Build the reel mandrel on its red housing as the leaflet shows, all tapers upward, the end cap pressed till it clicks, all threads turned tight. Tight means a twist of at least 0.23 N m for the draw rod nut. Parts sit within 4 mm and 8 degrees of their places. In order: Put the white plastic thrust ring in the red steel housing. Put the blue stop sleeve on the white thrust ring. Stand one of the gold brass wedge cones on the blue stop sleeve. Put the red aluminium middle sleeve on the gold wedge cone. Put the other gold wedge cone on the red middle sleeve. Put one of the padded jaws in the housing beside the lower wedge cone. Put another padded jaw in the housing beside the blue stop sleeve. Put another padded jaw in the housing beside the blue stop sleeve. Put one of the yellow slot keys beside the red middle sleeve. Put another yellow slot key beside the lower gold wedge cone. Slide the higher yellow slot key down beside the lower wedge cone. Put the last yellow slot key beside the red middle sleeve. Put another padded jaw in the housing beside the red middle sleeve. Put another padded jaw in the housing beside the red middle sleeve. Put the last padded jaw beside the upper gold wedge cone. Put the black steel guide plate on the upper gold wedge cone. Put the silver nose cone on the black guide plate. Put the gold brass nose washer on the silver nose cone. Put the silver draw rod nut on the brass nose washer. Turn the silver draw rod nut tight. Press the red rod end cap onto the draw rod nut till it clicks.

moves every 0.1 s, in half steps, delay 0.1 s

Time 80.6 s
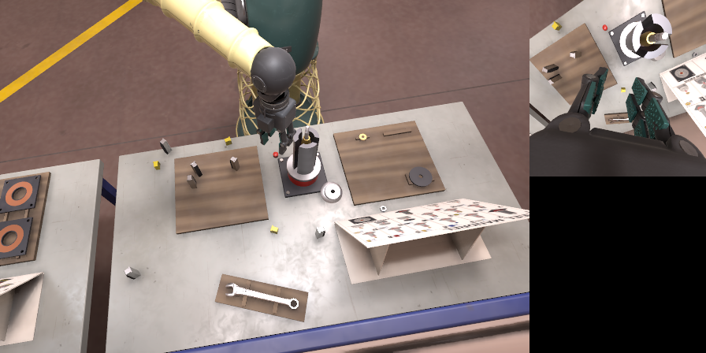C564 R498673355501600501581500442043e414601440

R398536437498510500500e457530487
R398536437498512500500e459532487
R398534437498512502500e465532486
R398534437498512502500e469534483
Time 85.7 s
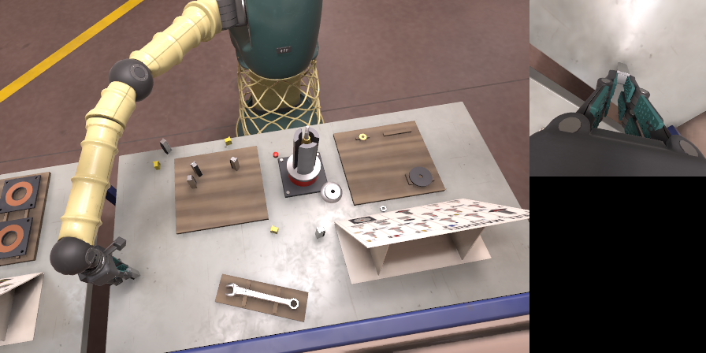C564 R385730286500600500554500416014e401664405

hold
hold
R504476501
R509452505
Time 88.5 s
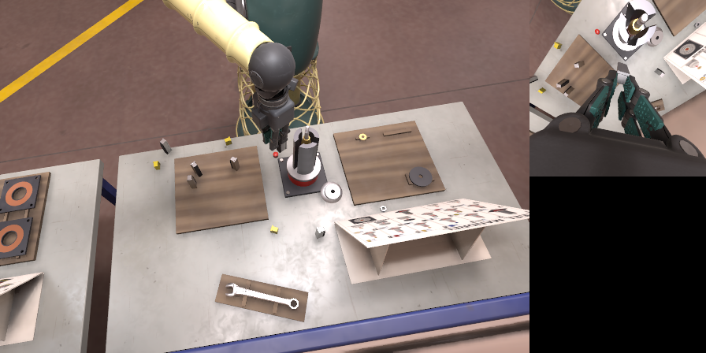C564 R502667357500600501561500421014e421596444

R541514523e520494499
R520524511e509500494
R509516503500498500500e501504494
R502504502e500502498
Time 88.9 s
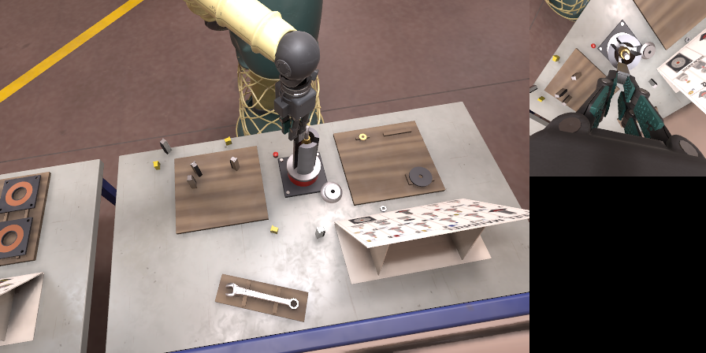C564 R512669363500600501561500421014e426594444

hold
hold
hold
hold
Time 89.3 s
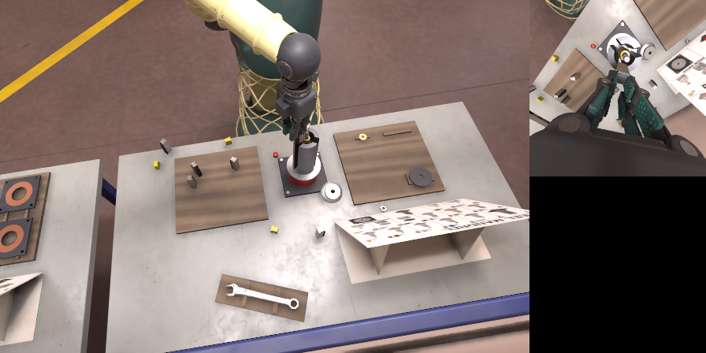C564 R512670363500600501562500421014e426594444

R502500500
R500500498
hold
R500500500
hold
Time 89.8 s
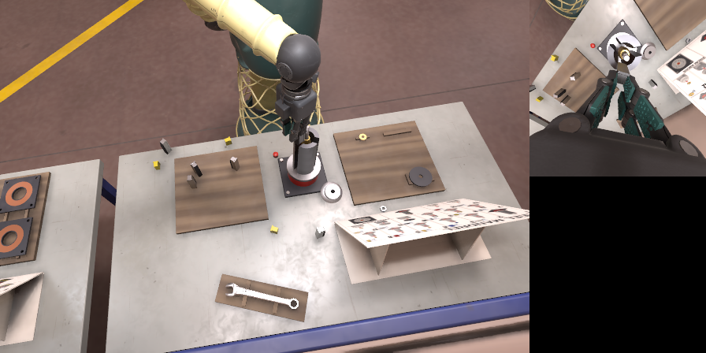C564 R512670362500600501562500421014e426594444

hold
R502506502
R504514501
R504518501
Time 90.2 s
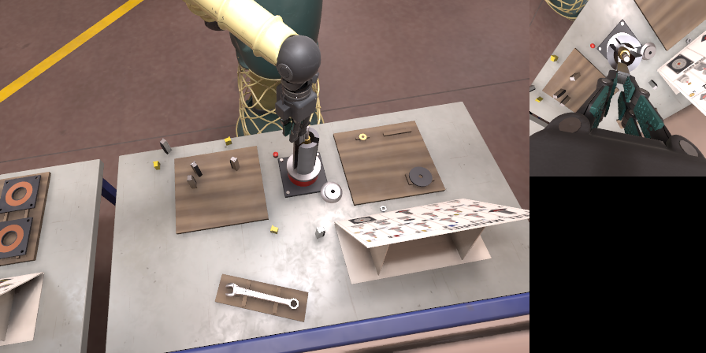C564 R512671363500600501562500421014e426594444

R502520500
R500524500498500500500
R500530500
R500532500498500500500e501506492
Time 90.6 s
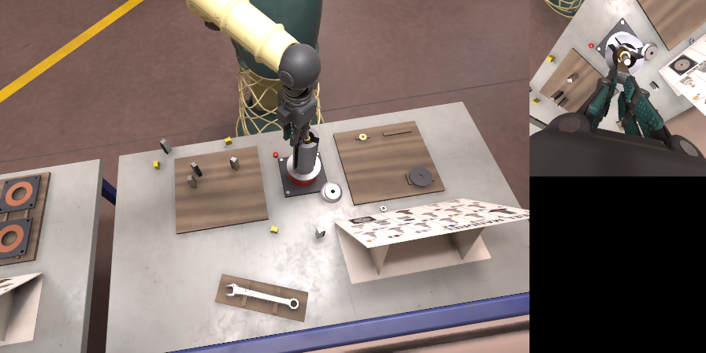C564 R512676363500600500562500421014e427595443

R500532500e498508490
R500530500e500508490
R500526500e501508492
R500516500e501504494
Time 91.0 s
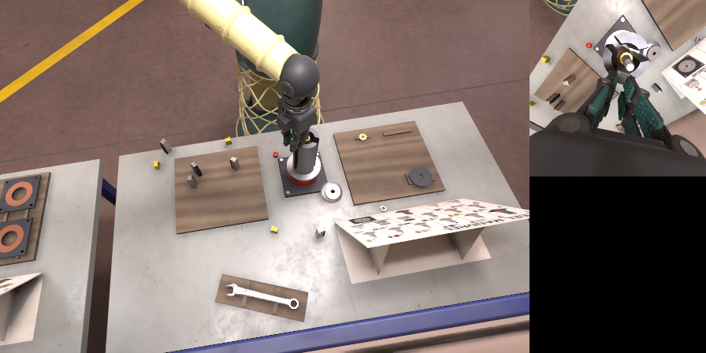C564 R512683363500600500562500421014e427596441

Re502500498
hold
hold
hold
R502498500500500502515
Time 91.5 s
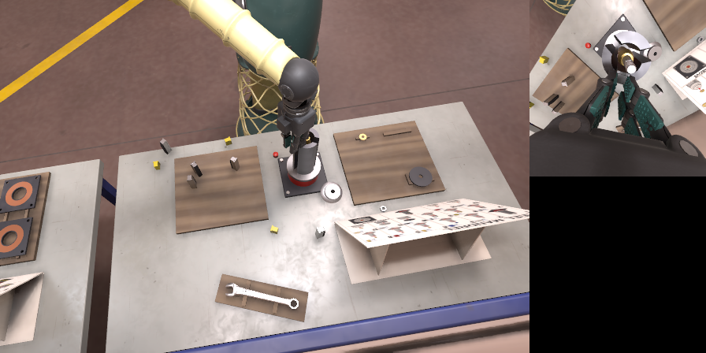C564 R512685363500600500562500421014e426597441

hold
hold
hold
R498498500
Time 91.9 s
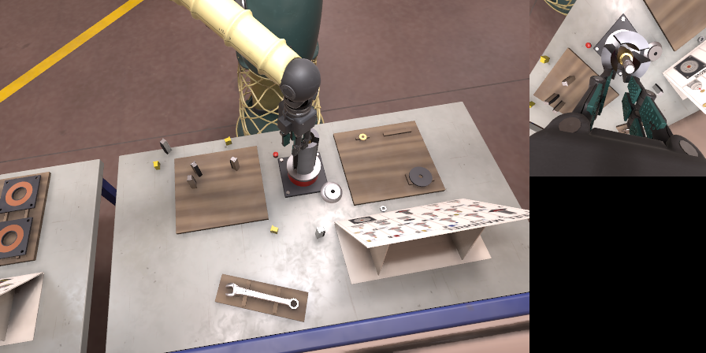C564 R513685362499600500562501421029e427596440

R494482503
R485468505500500500513
R460472513e459494521
R434488520e437498525
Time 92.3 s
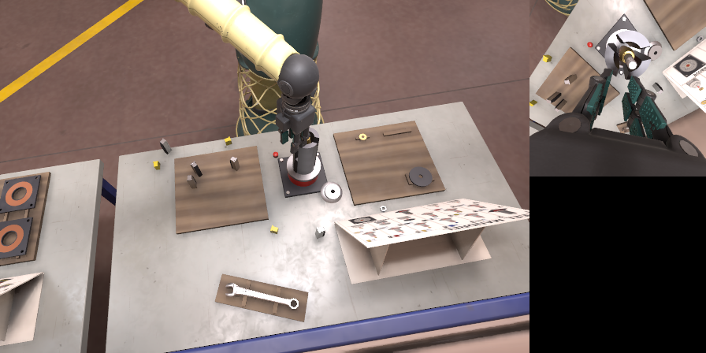C564 R511681363499600500562501421031e426595442

R414506521500498498500e422502532
R403518525500496500500e412508534
R399524528500494502500e411514534
R397530528502492500500e411518534
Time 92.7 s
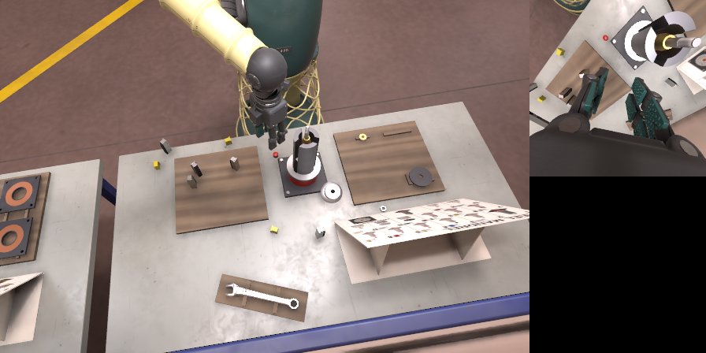C564 R493682368500600499563500422042e409596449

R399532528502492500500e413520536
R399532528500494502500e415524537
R399530528500494502500e415530539
R401530527502492502500e416534541
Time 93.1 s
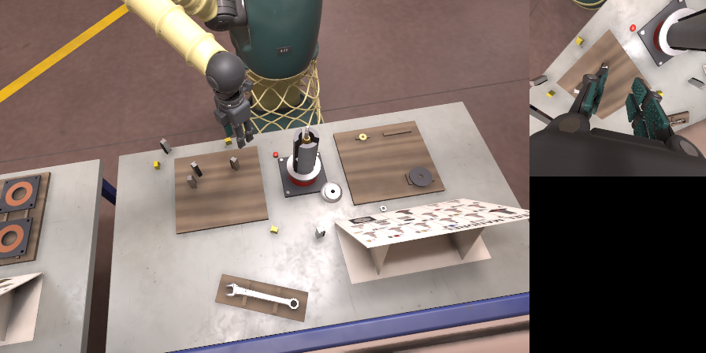C564 R471689374500600499567499426042e389601457

R399530528502492502500e416536543
R399530528500494502500e418540545
R399530528500492502500e417544549
R401530527500492502500e421550548
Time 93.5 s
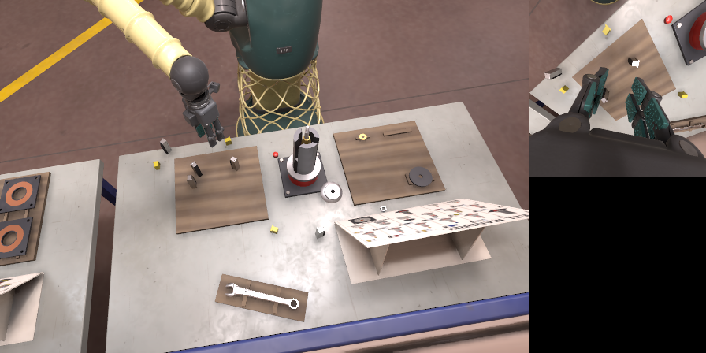C564 R449696380500600499571499430042e370609467

R399530528500494502500e424554552
R399532528502494502500e426560554
R399530528502492502500e428566553
R401530527500492502500e430572553
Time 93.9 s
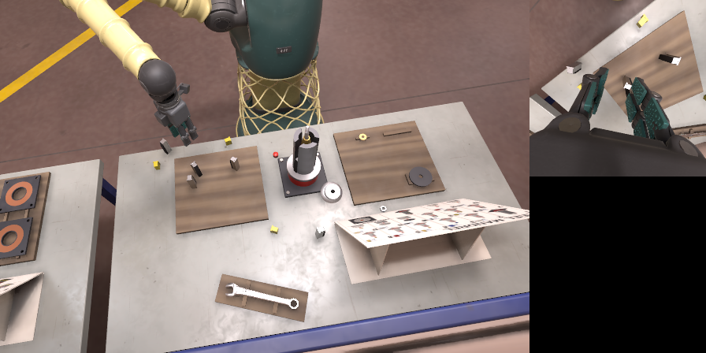C564 R427703386501600499575499434042e352622479

R417526523500496502500e432586542
R430522520502498502500e431614526
R440522515502498502500e438626517
R446536514500498502500e447632511
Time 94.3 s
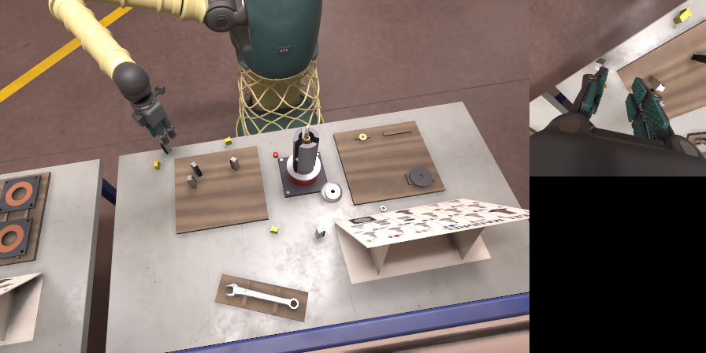C564 R408709392501600500578499437042e336644488

R451550513e457632510
R467554510e472610503
R487544504e489564496
R498524500e497528494
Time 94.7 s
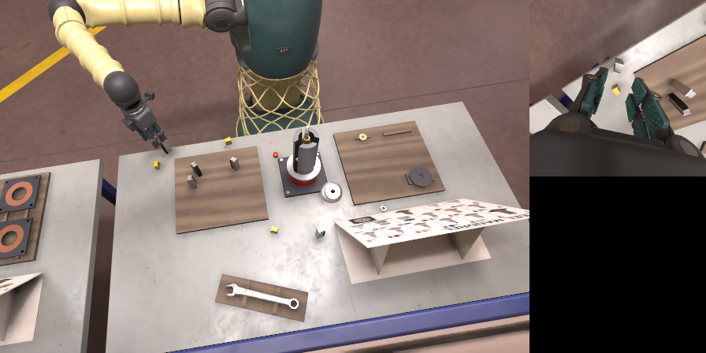C564 R398719394501600499579499438042e326672491

R502506502500500502500e501506496
R504498501e500504498
Re500502500
hold
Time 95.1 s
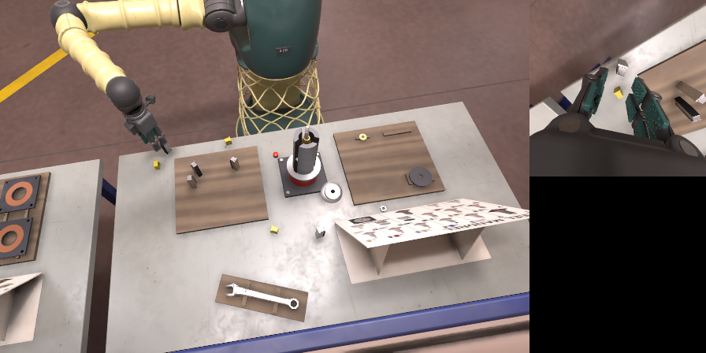C564 R397722395500600500579500438042e326675490

hold
hold
hold
R504498501
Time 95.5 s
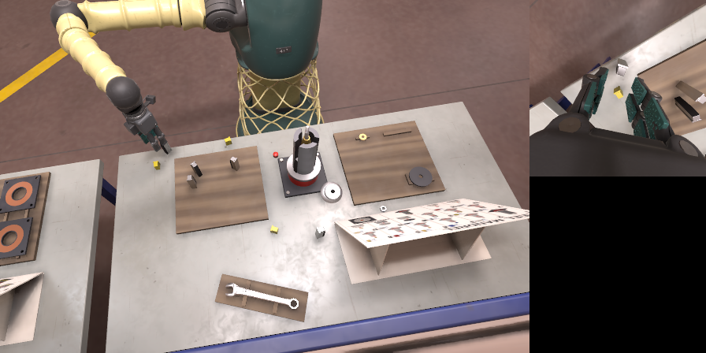C564 R397722394500600500579500438042e326675491

hold
R502498502
hold
hold
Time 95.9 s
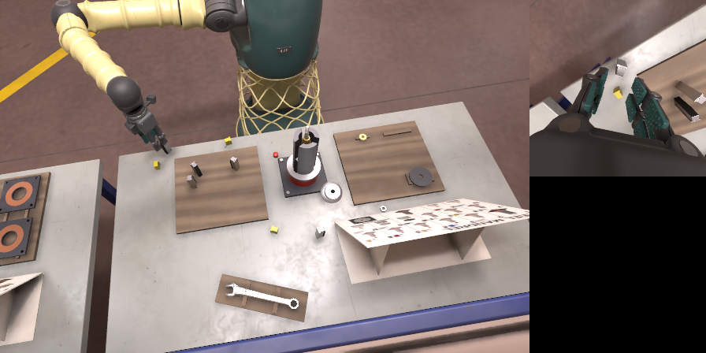C564 R397722395500600500579500438042e326675491

R502510502e498508500
R502522502500502500500e498518498
R500528500e497526496
R500528500e498522498
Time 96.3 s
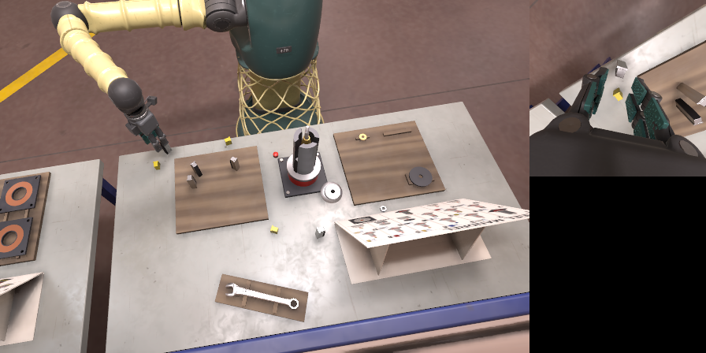C564 R398724395500600500578500438042e326677490

R502524502e498516500
R502518502e500514498
R502510502e500512498
R500504500
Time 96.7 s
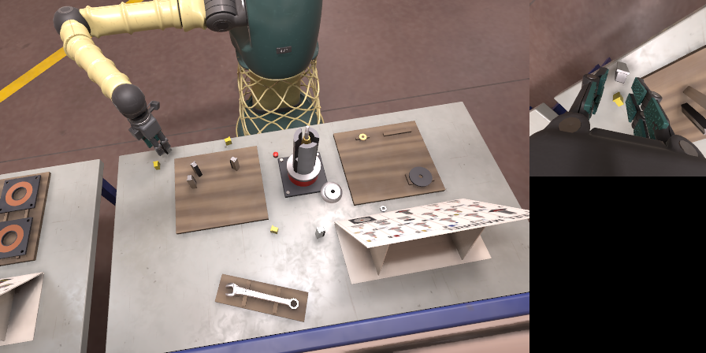C564 R397730395500600500578500438042e325681490

hold
R502498502500502500467
hold
hold
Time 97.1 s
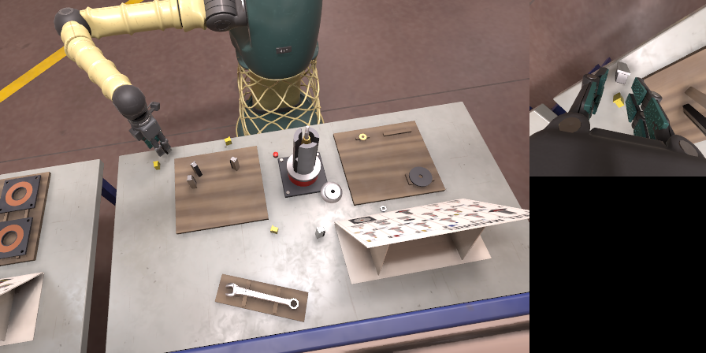C564 R397730395500600500578500437042e325682490

hold
hold
hold
R500500500500500500494
hold
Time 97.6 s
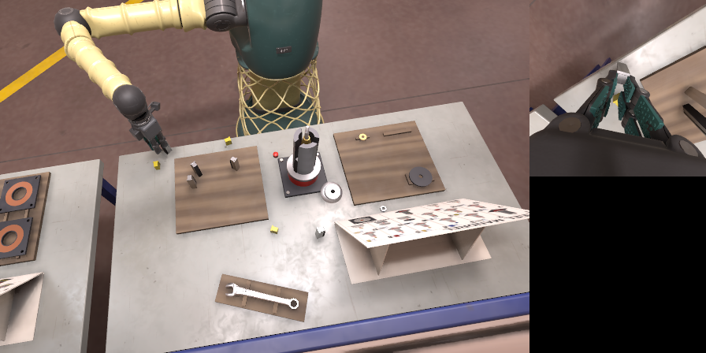C564 R397730395500600500578500437014e325682490

hold
hold
hold
R504478499
R510454498e505482491
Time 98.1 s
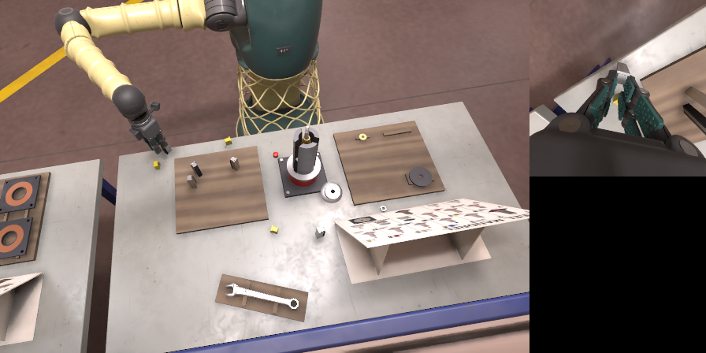C564 R397730395501600500578500437014e325682490

R530432495500496502500e512458476
R553422491500492502500
R582426482500484500500
R604434478500474500500
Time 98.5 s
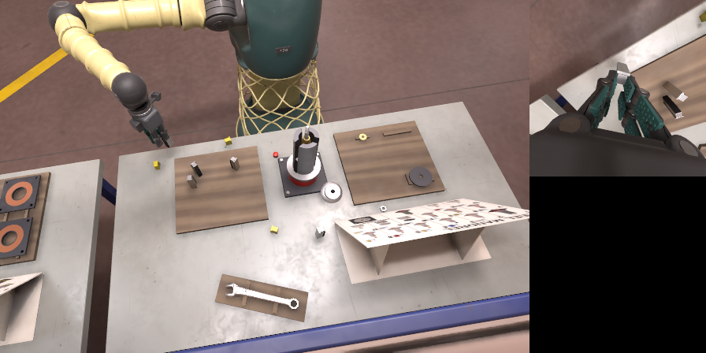C564 R405715393500600500580500440014e328672486

R614440476500462500500
R616440476500454498500e560410437
R612440478500450498500e564422436
R608442477500450498500e567428440
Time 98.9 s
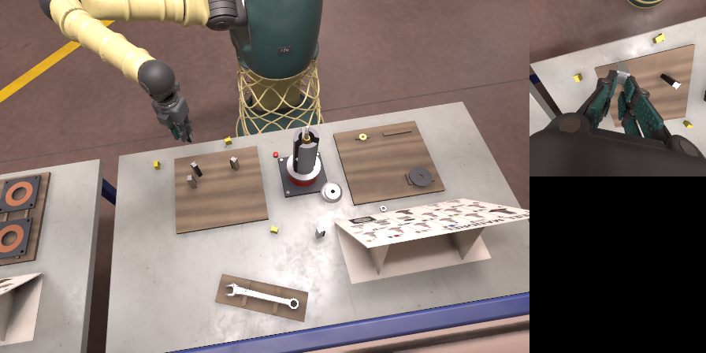C564 R430702388499600500594501467014e341648471

R611440474500448498500e574430438
R616440476500448498500e577438440
R616440476500448498500e581444439
R612442476500448498500e584446445
